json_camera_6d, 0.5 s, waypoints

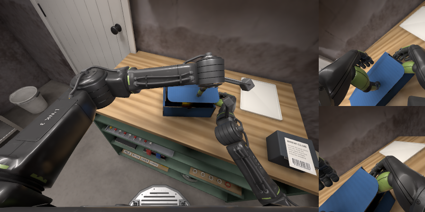R 247 -47 599, -33 -43 84, 91 -36 18, 9, tips 17 37 122, 16 62 126, 4 60 125, -12 60 120, -27 62 109. L 167 -76 534, -1 45 89, -33 84 -42, 56, tips 14 -11 124, 21 -83 125, 4 -82 126, -13 -83 121, -27 -84 109. Base. Head 0 52. Camera 558, 0 -62 -79
{"right": {"position": [0.247, -0.047, 0.599], "rotation": [-0.229, -0.824, -0.518, 0.914, -0.365, 0.177], "gripper": 0.009, "thumb": [0.017, 0.037, 0.122], "index": [0.016, 0.062, 0.126], "middle": [0.004, 0.060, 0.125], "ring": [-0.012, 0.060, 0.120], "little": [-0.027, 0.062, 0.109]}, "left": {"position": [0.167, -0.076, 0.534], "rotation": [0.943, 0.300, -0.144, -0.333, 0.843, -0.423], "gripper": 0.056, "thumb": [0.014, -0.011, 0.124], "index": [0.021, -0.083, 0.125], "middle": [0.004, -0.082, 0.126], "ring": [-0.013, -0.083, 0.121], "little": [-0.027, -0.084, 0.109]}, "base": [0.000, 0.000, 0.000], "head": [-0.001, 0.902]}

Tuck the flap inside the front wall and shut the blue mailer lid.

{"right": {"position": [0.266, -0.011, 0.554], "rotation": [-0.326, -0.859, -0.395, 0.869, -0.437, 0.232], "gripper": 0.075, "thumb": [0.016, 0.001, 0.124], "index": [0.020, 0.089, 0.125], "middle": [0.004, 0.088, 0.126], "ring": [-0.012, 0.090, 0.122], "little": [-0.028, 0.091, 0.108]}, "left": {"position": [0.166, -0.074, 0.535], "rotation": [0.942, 0.302, -0.144, -0.334, 0.843, -0.421], "gripper": 0.057, "thumb": [0.015, -0.011, 0.125], "index": [0.021, -0.083, 0.125], "middle": [0.004, -0.083, 0.125], "ring": [-0.013, -0.083, 0.122], "little": [-0.028, -0.085, 0.109]}, "base": [0.000, 0.000, 0.000], "head": [0.000, 0.900]}
